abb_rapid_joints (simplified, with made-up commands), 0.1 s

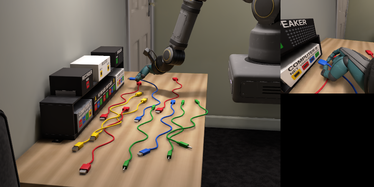R joints 44 61 12 104 8 -42 48, 523 -282 794, 74 10 -66, 11 -99 -2, 3, tips 15 30 90, 16 54 91, 5 37 54. Torso joints 579. Base. Camera 239 1168 1165, 17 -95 -28, -98 -18 -1
MoveAbsJ [43.9,60.9,11.6,104.1,8.4,-42.3,48.4], v10, fine, tool0;
g_MoveTo 3.1;
Set_thumb [14.7,29.8,90.2];
Set_index [15.7,53.8,91.2];
Set_middle [5.0,37.3,53.7];
Set_torso [578.7];
Set_base [0.0,0.0,0.0];

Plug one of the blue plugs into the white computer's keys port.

MoveAbsJ [42.3,63.1,11.6,100.1,10.0,-40.7,47.4], v200, fine, tool0;
g_MoveTo 0.0;
Set_thumb [15.7,37.8,85.9];
Set_index [16.6,45.8,87.6];
Set_middle [5.0,37.3,53.6];
Set_base [0.0,0.1,0.0];
